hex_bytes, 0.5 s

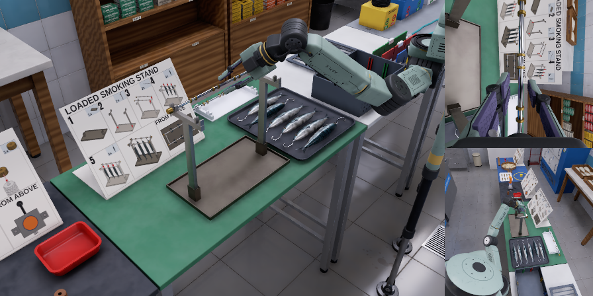R 0 646 1139, -69 67 26, -50 -71 50, 30. Base. Camera 947, -2 61 79, 100 2 0

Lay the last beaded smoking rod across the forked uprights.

8058FB5E28168067F7BFB800800800
